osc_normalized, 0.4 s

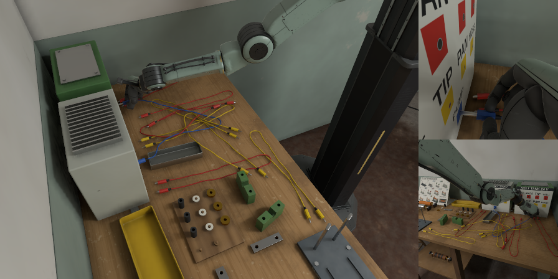R 834 -144 30, 47 2 -88, 4 -100 0, 2, tips 18 40 129, 26 66 131, 8 55 76, -14 52 67. Base. Camera 647 813 827, -10 -66 -74, -99 15 -1

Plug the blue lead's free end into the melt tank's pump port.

[0.024, 0.009, 0.003, 0.000, 0.000, 0.000, 0.99, 0.000, 0.000, 0.000, -0.005, 0.007, 0.001, 0.000, 0.000, 0.000, 0.000, 0.000, 0.000, 0.000, 0.000, 0.000]
